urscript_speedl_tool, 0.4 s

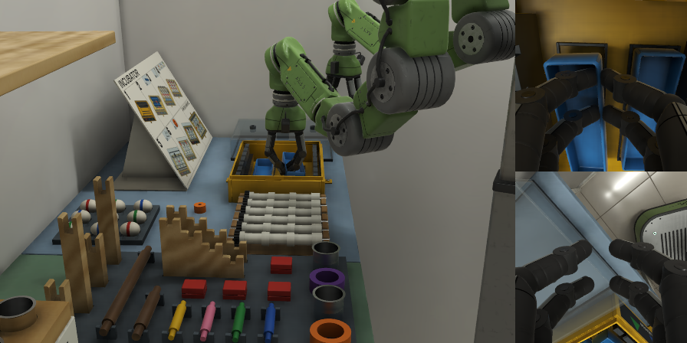R 227 401 1587, 0 100 0, 75 0 -66, 14, tips 18 -15 147, 18 15 147, -18 15 146, -18 -15 146. L 58 466 1299, -1 100 -1, -100 0 8, 0, tips 18 5 146, 18 -9 146, -18 -6 146, -18 8 146. Base. Camera 1363, -1 34 94, 100 2 0

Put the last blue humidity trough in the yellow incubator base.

speedl(in_tool([-0.001, 0.000, 0.000, 0.00, 0.00, 0.00]), a=5) # right
rq_move(226) # right
set_thumb([0.000, 0.000, 0.000]) # right
set_index([0.000, 0.000, 0.000]) # right
set_middle([0.000, 0.000, 0.000]) # right
set_ring([0.000, 0.000, 0.000]) # right
speedl(in_tool([-0.004, -0.006, 0.019, -0.01, 0.00, 0.01]), a=5) # left
rq_move(255) # left
set_thumb([0.000, 0.000, 0.000]) # left
set_index([0.000, 0.000, 0.000]) # left
set_middle([0.000, 0.000, 0.000]) # left
set_ring([0.000, 0.000, 0.000]) # left
set_base([0.000, 0.000, 0.000])
